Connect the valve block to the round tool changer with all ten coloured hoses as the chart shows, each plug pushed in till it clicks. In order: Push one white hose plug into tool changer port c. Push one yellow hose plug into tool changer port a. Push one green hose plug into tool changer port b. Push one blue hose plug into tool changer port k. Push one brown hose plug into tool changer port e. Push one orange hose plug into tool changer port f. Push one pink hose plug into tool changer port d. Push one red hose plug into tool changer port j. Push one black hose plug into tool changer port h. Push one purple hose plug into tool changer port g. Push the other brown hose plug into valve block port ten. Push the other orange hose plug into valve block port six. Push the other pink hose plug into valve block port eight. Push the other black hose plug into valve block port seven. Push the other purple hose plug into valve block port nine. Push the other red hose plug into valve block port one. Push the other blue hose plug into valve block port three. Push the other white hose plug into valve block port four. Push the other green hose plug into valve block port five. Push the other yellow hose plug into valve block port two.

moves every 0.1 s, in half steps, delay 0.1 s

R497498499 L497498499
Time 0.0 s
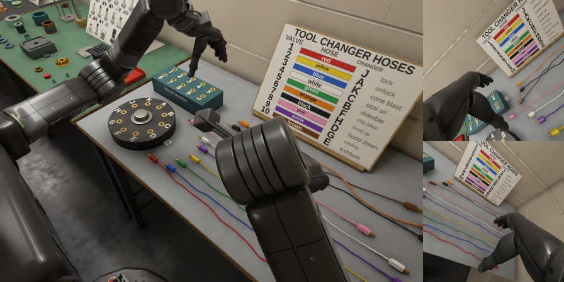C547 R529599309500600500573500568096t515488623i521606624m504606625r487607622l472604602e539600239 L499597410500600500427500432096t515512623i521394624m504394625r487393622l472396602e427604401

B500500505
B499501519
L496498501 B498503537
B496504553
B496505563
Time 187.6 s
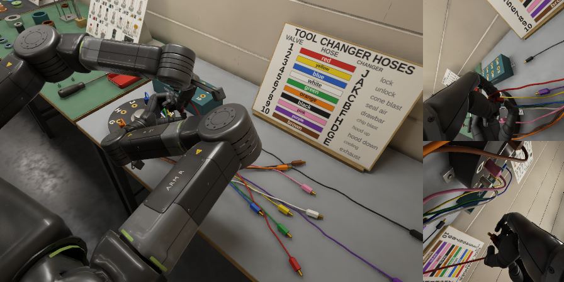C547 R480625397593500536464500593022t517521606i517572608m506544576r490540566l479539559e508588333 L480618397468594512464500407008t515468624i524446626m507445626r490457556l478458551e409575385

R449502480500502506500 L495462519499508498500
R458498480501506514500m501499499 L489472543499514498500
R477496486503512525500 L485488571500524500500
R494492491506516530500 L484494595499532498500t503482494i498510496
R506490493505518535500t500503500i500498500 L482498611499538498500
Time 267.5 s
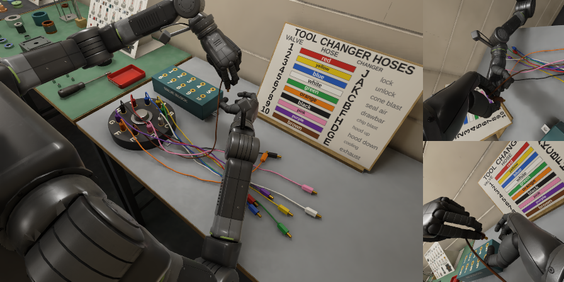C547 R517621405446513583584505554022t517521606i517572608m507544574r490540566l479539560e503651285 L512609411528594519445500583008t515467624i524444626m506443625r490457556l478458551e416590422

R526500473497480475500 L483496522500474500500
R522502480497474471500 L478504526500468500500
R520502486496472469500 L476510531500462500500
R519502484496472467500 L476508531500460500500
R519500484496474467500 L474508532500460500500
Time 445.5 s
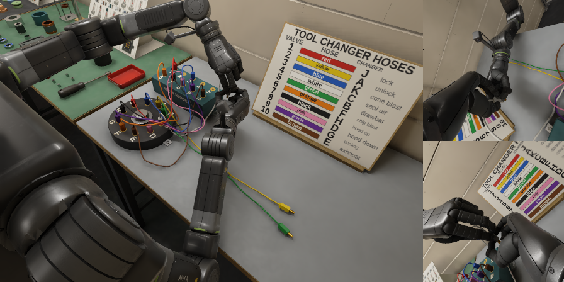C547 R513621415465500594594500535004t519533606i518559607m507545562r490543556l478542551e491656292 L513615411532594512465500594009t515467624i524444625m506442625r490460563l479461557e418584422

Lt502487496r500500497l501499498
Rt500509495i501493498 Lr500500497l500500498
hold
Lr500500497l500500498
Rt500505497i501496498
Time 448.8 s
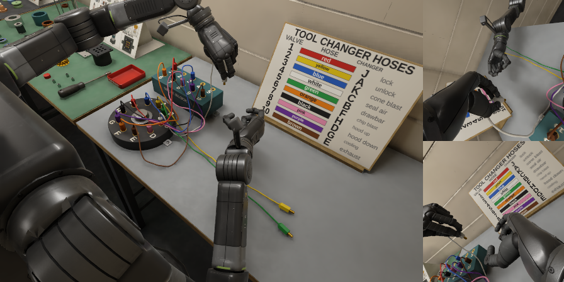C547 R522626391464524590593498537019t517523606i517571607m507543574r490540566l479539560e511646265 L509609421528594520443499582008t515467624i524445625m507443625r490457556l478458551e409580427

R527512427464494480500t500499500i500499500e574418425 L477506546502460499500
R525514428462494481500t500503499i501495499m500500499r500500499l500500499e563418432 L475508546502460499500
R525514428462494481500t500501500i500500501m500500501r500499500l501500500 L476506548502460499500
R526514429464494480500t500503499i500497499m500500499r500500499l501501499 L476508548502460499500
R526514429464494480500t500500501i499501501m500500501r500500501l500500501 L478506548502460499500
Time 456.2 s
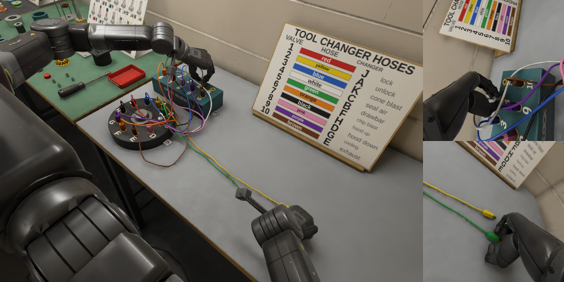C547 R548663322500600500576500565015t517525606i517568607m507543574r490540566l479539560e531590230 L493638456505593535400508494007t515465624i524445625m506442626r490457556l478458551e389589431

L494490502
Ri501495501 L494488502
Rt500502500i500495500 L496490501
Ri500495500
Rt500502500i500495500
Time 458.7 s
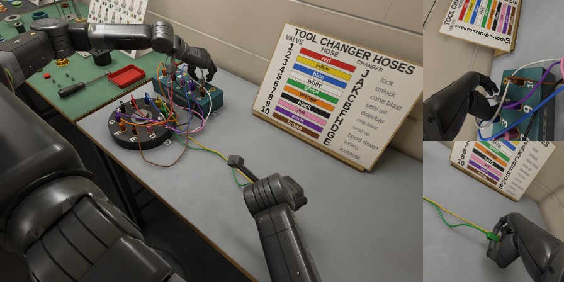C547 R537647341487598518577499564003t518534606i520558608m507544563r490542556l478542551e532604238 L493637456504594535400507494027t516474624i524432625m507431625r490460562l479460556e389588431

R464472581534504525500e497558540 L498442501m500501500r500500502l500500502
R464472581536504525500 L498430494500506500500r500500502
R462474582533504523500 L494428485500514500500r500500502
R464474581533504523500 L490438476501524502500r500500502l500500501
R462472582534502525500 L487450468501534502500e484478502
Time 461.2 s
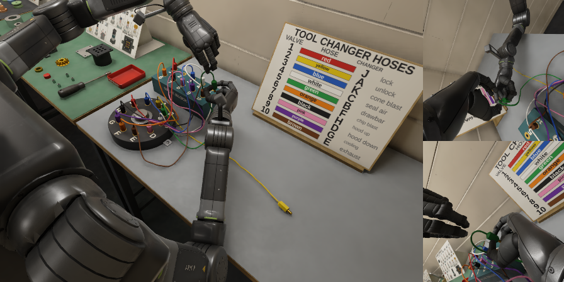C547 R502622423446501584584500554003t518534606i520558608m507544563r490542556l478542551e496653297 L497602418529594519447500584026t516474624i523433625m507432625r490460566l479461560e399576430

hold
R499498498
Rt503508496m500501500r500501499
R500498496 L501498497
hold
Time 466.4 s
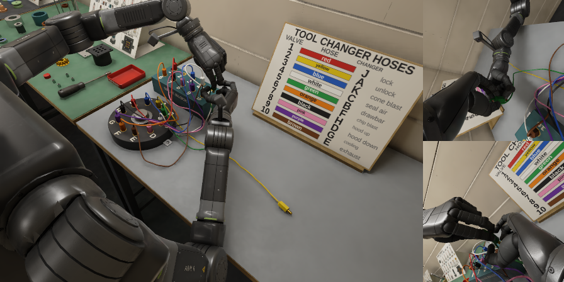C547 R502621422446500584584500554021t517522607i517571607m507543569r490541560l478541554e496653297 L503616419529594518446500584008t514467625i524444626m507445626r490457556l478458551e404583428

Rm500500504r500500502l500500503 Lt502482494
Rm499500503r500500502l500500502
Li498509497
Rm500500501r500500502 Lt502482494
Rr500500502l501500501 Lt502481494m499509496
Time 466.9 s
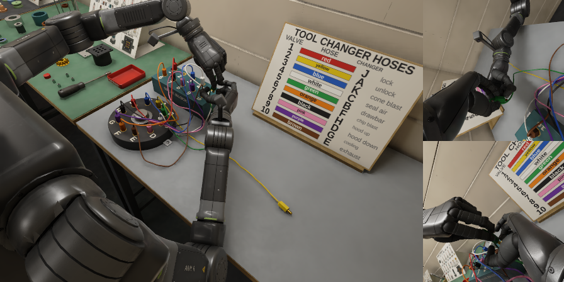C547 R502621422446500584584500554022t516521606i517573607m506543574r490541564l478540558e496653297 L503616419529594518446500584007t515467625i525444626m506445625r490457556l478458551e404583428

hold
Rl500499501
Rl500499501 Lt502481494i497510496
R503498492 L499492498
R508500482 L499484498e498484501
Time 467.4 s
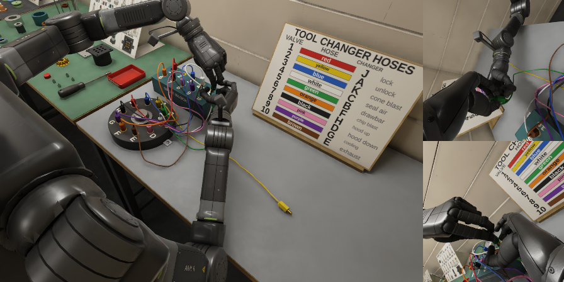C547 R502621422446500584584500554022t516521606i517573607m506543574r490541566l478539560e496653297 L503615419529594518446500584006t515466625i525443626m506446625r490457556l478458551e404583428

R518500469 L499472498t502481493i497511496e500482500
R525502455499500498500 L499462498500498500500e500476500
R533504444496498495500 L499464503500494500500e500482500
R536510438490496491500 L500474511500486500500
R538508438483496485500 L499490520500478500500
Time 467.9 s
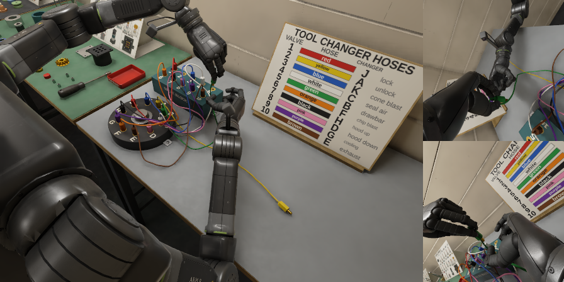C547 R509623411446504584584499554022t516521606i517573607m506543574r490541566l478539560e504651285 L503609420528594520443500582006t515465625i524443626m506446625r490457556l478458551e403578429

R537510436476494477500 L500500526500470500500
R538512433472492473500t501505500i500495500 L498506533500464500500
R538512433471490471500t500502500i500498500 L498506533502462499500
R538512433471492471500 L499508535502462499500
R539512431469492471500i500499500 L499508535501460497500
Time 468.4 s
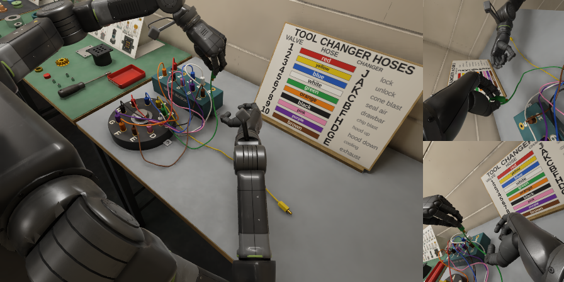C547 R518628395445535576580494560018t517524606i517570607m506543574r490541566l478539560e522637269 L503610428521594527422500562006t515465625i524443626m506446625r490457556l478458551e400577430

R538514433469492471500t500503499i500495498m500500499r500500499l501500498 L499508535499460498500
R538514433469490471500t501502500i500498500m500500501r500500501l501500500 L499506535500462500500e494486500
R536514434469490471500t500502500i500497500m500500499r500499500 L500506537500462500500e496484500
R536514434469492471500i500501501m500500501r500500501l500500501 L500506537502462499500
R536514434469492471500t500501500i500498500m500501500 L497510536502460499500
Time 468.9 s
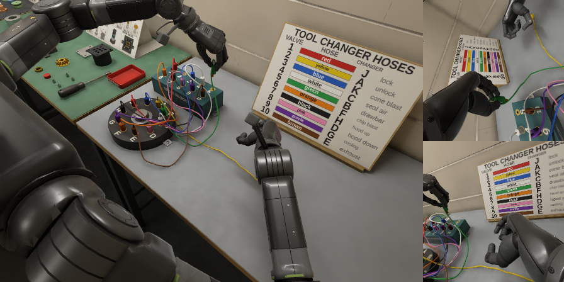C547 R528633378453565560574492567014t517526606i517567607m506543574r490540566l479539560e533619255 L503613437512594532406500533006t515465625i524443626m506446625r490457556l478458551e398574430

R534514435469492471500t501500501i500501501m500500501 L498508538502460499500
R535514437471492471500 L499508535500460500500
R533514437471492471500t500499500 L499508535500462500500
R535516437469490471500i500501500 L499520530502468499500
R534516435469490471500 L498540522502474499500
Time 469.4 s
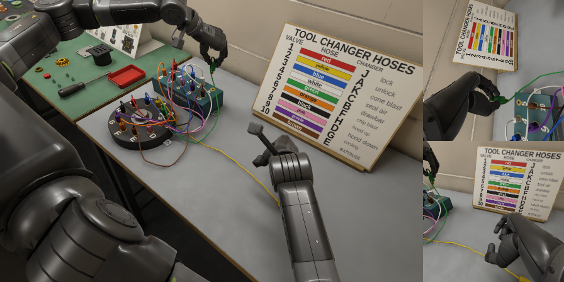C547 R539639359470589535566494574015t517526606i517568608m506543575r490540566l479539560e536606246 L503617447500594535400500499006t515465625i524443626m506446625r490457556l478458551e401573429

R534516435469492471500 L496560512500482500500e508518499
R533516437469492471500 L496566506
R533516437469492471500 L494558500
R533518437469492471500 L495546498
R531524442472494473500 L497524497
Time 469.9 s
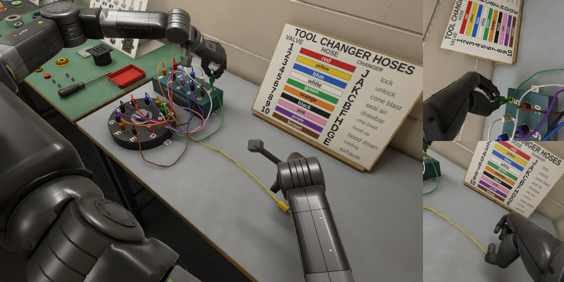C547 R548643344489599511561498579015t517526606i517568608m506543575r490540566l479539560e535596240 L503630448498594535400500493006t515465625i524443626m506446625r490457556l478458551e401579429

R524534452478494477500
R515538466485496484500 L497500499
R504534483
R500524496
R498512501
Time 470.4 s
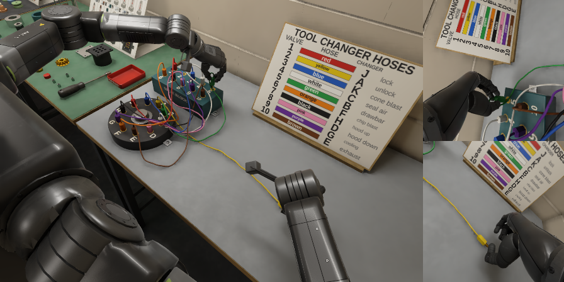C547 R552652337500600500558500581015t517526606i517568608m506543575r490540566l479539560e534595238 L503631447498594535400500493006t515465625i524443626m506446625r490457556l478458551e401580429

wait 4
R496496500
R496496501 L496498501
R496496501
hold
hold
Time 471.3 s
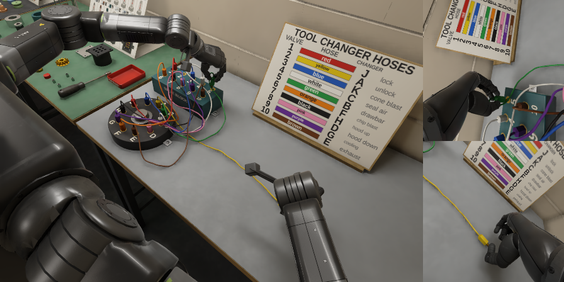C547 R552652337500600500558500581015t517526606i517568608m506543575r490540566l479539560e535596238 L503631448498594535400500493006t515465625i524443626m506446625r490457556l478458551e401580429

L494498502500500496500
L494500502500500494500
L493504503500500489500
L493504503500500489500
L493506505501500491500
L497504503
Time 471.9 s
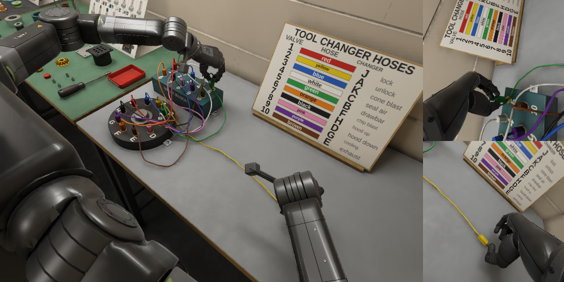C547 R552652337500600500558500581015t517526606i517568608m506543575r490540566l479539560e535596238 L502632449504594535400507493006t515465625i524443626m506446625r490457556l478458551e397582430

L499508503501500497500
L501508502
L498510501
L497510499
hold
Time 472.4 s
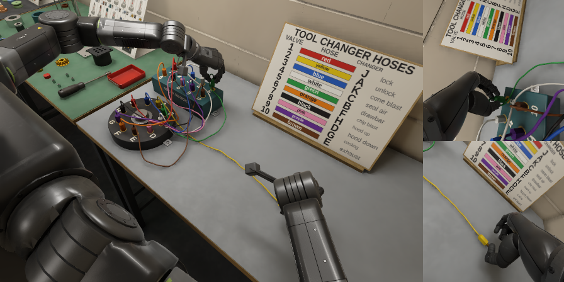C547 R552652337500600500558500581015t517526606i517568608m506543575r490540566l479539560e535596238 L503634449506593536401509493006t514465624i524443626m506446625r490457556l478458551e397583430

L496510500498500501500
hold
hold
R498498501498502501500 L496504500
R496498501500508500500 L494500500
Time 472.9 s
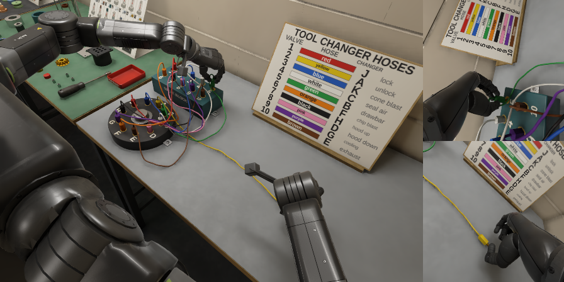C547 R552652337500600500559500581015t517526606i517568608m506543575r490540566l479539560e535596238 L502634449506593535401509493006t514465624i524443626m506446625r490457556l478458551e397584430

R496500501500516500500 L495492498
R494502502499522498500 L495484498
R494502500499528498500 L497480497
R494504500500532500500 L496480500
R495520498500526500500
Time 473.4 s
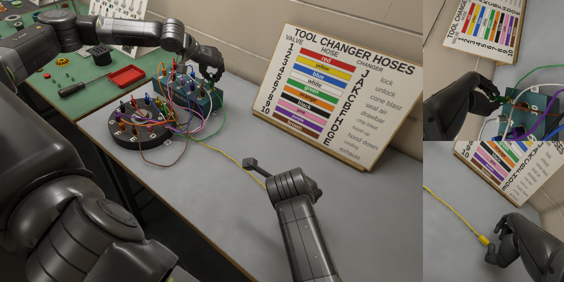C547 R551653337500600500573500568015t517526606i517568608m506543575r490540566l479539560e535600241 L502631449506594535401508493006t515465624i524442626m506446625r490457556l478458551e397582430

R494536500498516501500e501522513
R496542500 L497498499
R498534501
R497526499
R497518499
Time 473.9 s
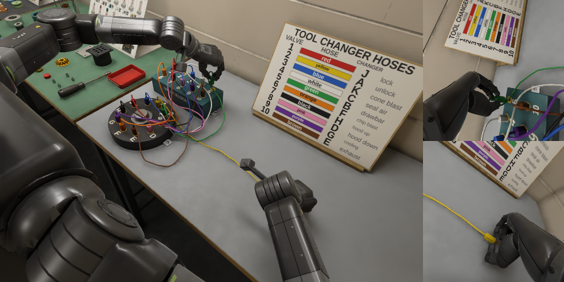C547 R551661337500600499578501563015t517526606i517568608m506543575r490540566l479539560e534605243 L502631449505594535401508493006t515465624i524442626m506446625r490457556l478458551e397582430

R497510499
hold
hold
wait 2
Rt500505500i500495500 L500504500498500501500
L501510502496500501500
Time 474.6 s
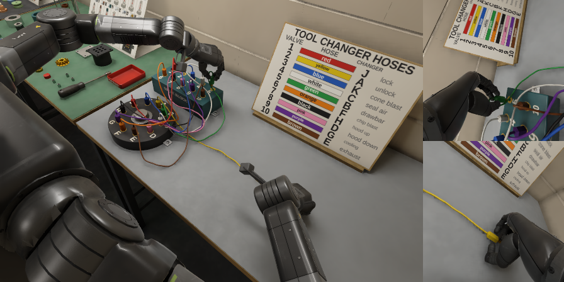C547 R551663337500600499578501563015t517526606i517568607m506543575r490540566l479539560e534605243 L502631449506594535401508493006t515465624i524442626m506446625r490457556l478458551e397582430

L501514502496500501500
Ri500496500 L501512502
Ri500496501 L499510503497500499500
Rt500502501i500496501 L500508504
Rt500503500i500498500 L496508501
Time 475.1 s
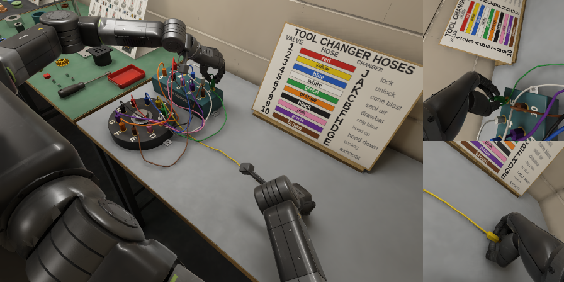C547 R551663337500600499578501563007t517531606i518561608m507543574r490540566l479539560e534605243 L503634449505595532401508493006t515465624i524442626m506446625r490457556l478458551e398584430

Rt500501499m500500499 L497512499e500498500
Rt501504497i501495497m500500497r500500497l500500498
Rt501507496i501492496l501500497 L496512500
Rt501508496m500500497r500500497
Rt501509497i501492497m500500497r500500497l501501497
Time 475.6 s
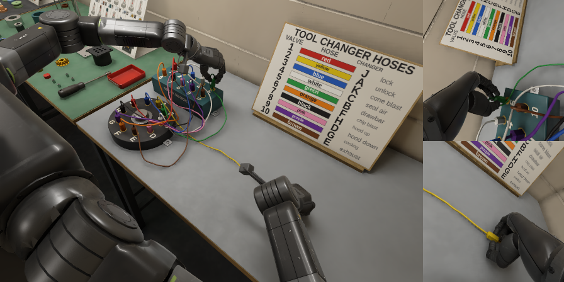C547 R551664337500600499578501563004t517533605i518559606m507543571r490540563l479539557e534605243 L503634449506594533401508493006t514465624i524443626m506446625r490457556l478458551e398583430

Rm500500497r500500497
Rm500500497r500500497l500500498
Rt501509496m500500497r500500497l500500498
L496510500
Rm500500497r500501497l500501498 L495504498
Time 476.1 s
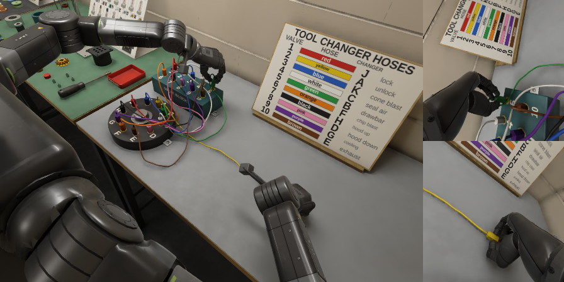C547 R551663337500600499578501563003t517533606i518559606m507543567r490540559l479540554e534605243 L503634449506594533401508493006t514465624i524443626m506446625r490457556l478458551e398583430

L495498498
L495490498
Rm500501498r500501499l500501499 L496484500
L496480500
L497486499
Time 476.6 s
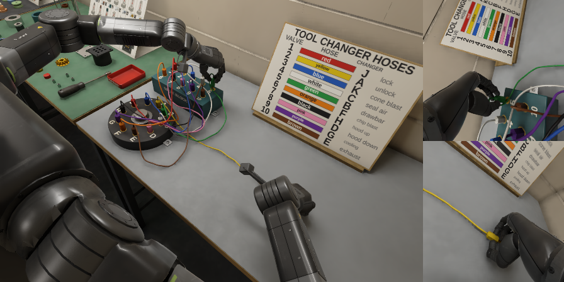C547 R551663337500600499578501563004t517533606i518559607m507544564r490541557l478541552e534605243 L503632449505595532401508493006t515465624i524442626m506446625r490457556l478458551e398582430

Rt501509495m500501499r499501499l500501499 L497492499
hold
hold
hold
L496502500503500497500
L493506499504500494500
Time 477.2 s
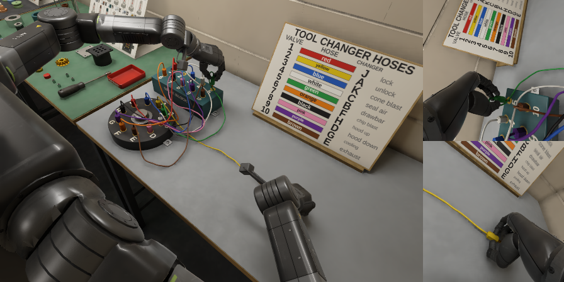C547 R551663337500600499578501563004t517533606i518559607m507545562r490542556l478542551e534605243 L502631449506594533401509493006t515465624i524442626m506446625r490457556l478458551e397582430

L491510499506500493500
L493508499504500494500
L496510501503500497500
L499510503
L499510503
